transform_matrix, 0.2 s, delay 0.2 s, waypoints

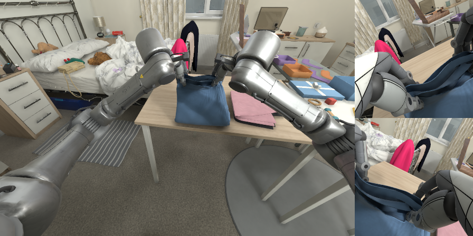R 686 -49 990, 21 26 -94, 97 6 23, 1, tips 19 51 133, 25 73 134, 7 64 139, -11 61 131. L 685 76 990, 21 -26 -94, -97 6 -23, 1, tips 17 -42 135, 26 -58 137, 6 -59 137, -11 -51 130. Base. Camera 140 14 1254, 75 13 -65, 16 -99 0
right matrix: -0.120 0.970 0.209 0.686 0.963 0.063 0.262 -0.049 0.241 0.233 -0.942 0.990; gripper: 0.001; thumb: 0.019 0.051 0.133; index: 0.025 0.073 0.134; middle: 0.007 0.064 0.139; ring: -0.011 0.061 0.131
left matrix: -0.114 -0.971 0.211 0.685 -0.964 0.057 -0.259 0.076 0.239 -0.233 -0.943 0.990; gripper: 0.001; thumb: 0.017 -0.042 0.135; index: 0.026 -0.058 0.137; middle: 0.006 -0.059 0.137; ring: -0.011 -0.051 0.130
base: 0.000 0.000 0.000

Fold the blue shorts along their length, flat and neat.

right matrix: -0.091 0.987 0.134 0.737 0.963 0.053 0.266 -0.050 0.255 0.153 -0.955 0.930; gripper: 0.000; thumb: 0.020 0.068 0.126; index: 0.024 0.070 0.133; middle: 0.006 0.049 0.132; ring: -0.011 0.060 0.131
left matrix: -0.086 -0.987 0.133 0.736 -0.963 0.048 -0.264 0.074 0.254 -0.151 -0.955 0.930; gripper: 0.000; thumb: 0.020 -0.067 0.125; index: 0.022 -0.043 0.130; middle: 0.006 -0.049 0.132
base: -0.001 0.000 0.001
